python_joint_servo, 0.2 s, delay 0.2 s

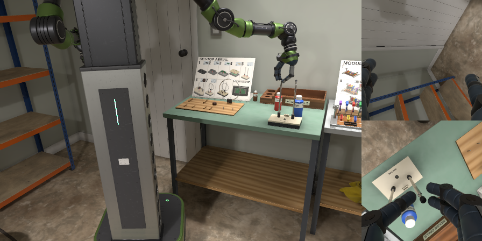R joints 78 36 48 -26 -79 -111, 180 -782 986, 15 23 -96, 80 54 26, 15, tips 0 -17 145, 12 15 147, -12 16 147. L joints 2 -50 137 1 -67 -2, 316 221 1081, 87 0 -50, -50 0 -87, 126, tips 0 75 145, 12 -74 147, -12 -74 147. Torso joints 837. Base. Camera -1282 -335 1367, 93 6 -37, 4 -100 -6
right.servo_j([1.361, 0.625, 0.830, -0.447, -1.384, -1.934])
right.gripper.move(0.015)
right.move_thumb(0.000, -0.017, 0.145)
right.move_index(0.012, 0.015, 0.147)
right.move_middle(-0.012, 0.016, 0.147)
left.servo_j([0.033, -0.871, 2.391, 0.014, -1.172, -0.037])
left.gripper.move(0.126)
left.move_thumb(0.000, 0.075, 0.145)
left.move_index(0.012, -0.074, 0.147)
left.move_middle(-0.012, -0.074, 0.147)
torso.move(0.837)
base.move(0.000, 0.000, 0.000)

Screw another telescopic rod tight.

right.servo_j([1.352, 0.554, 0.952, -0.274, -1.131, -2.711])
right.move_index(0.012, 0.015, 0.146)
left.servo_j([0.032, -0.871, 2.391, 0.013, -1.172, -0.036])
